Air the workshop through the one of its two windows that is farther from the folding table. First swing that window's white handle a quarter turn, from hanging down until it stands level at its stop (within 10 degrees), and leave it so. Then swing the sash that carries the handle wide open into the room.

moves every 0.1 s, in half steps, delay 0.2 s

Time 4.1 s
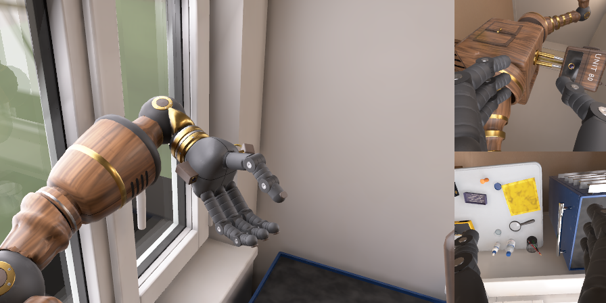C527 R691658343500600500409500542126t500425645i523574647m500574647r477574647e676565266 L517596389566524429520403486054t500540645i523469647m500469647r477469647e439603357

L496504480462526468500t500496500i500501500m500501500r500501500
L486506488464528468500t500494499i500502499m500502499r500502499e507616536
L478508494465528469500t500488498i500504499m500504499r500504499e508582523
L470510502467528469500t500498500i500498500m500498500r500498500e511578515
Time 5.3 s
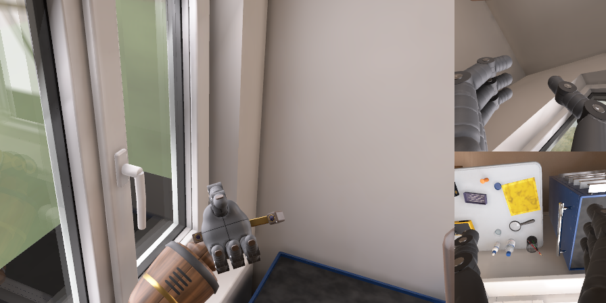C527 R691658343500600500409500542126t500425645i523574647m500574647r477574647e676565266 L503600390497434424468429563044t500532645i523470646m500470646r477470646e451673376

L465520550472534464500
L466522552475534463500
L467524554474534461500
L469524555477534462500
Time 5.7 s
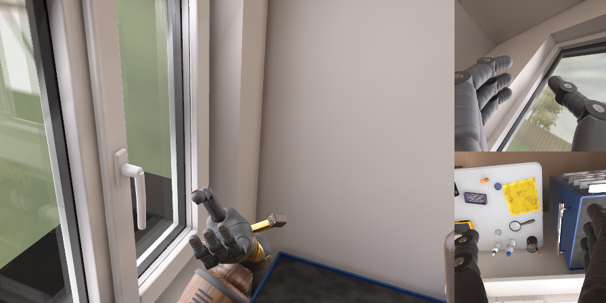C527 R691658343500600500409500542126t500425645i523574647m500574647r477574647e676565266 L495604401461426445470453583044t500532645i523470647m500470647r477470647e468692378

L471524554479534461500
L473526553480536459500
L475528554480536459500
L479528557481534460500
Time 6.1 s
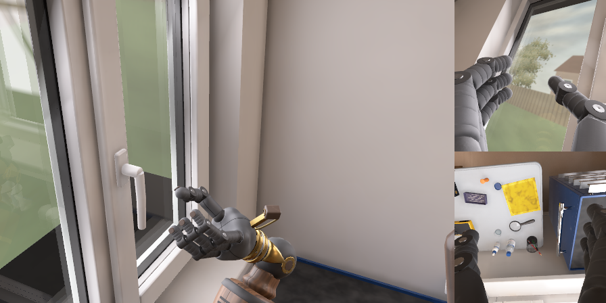C527 R691658343500600500409500542126t500425645i523574647m500574647r477574647e676565266 L487610414429436471483476595044t500532645i523470647m500470647r477470647e485702379

L484526555482532462500
L492524551482532464500
L498522546484530468500
L505518541486528473500
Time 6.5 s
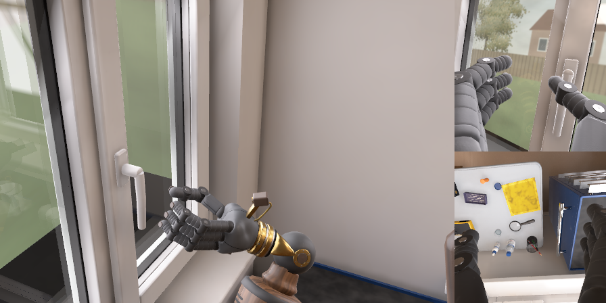C527 R691658343500600500409500542126t500425645i523574647m500574647r477574647e676565266 L483617426409458499503491600044t500532645i523470647m500470647r477470647e498704381

L509516535486526478500
L508512529488522483500
L505506515494512492500
hold
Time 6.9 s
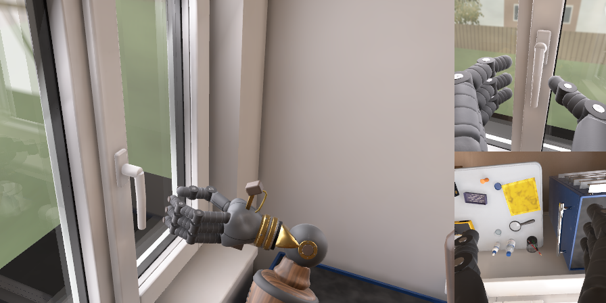C527 R691658343500600500409500542126t500425645i523574647m500574647r477574647e676565266 L484621436405477521522499598044t500532645i523470647m500470647r477470647e506703384

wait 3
L499498498
hold
L497498499
hold
